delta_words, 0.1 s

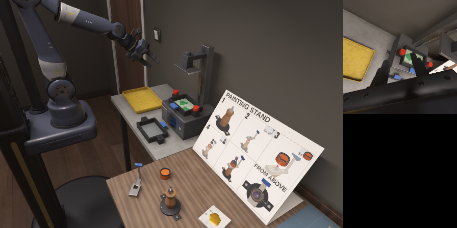R -82 401 1069, 69 70 18, 71 -60 -38, 49. Base. Camera 699, 1 54 84, 100 -2 0

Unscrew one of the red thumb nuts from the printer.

R right 12 down 35 near 13 tipaway 16 cw 12 tipleft 2 B500500500
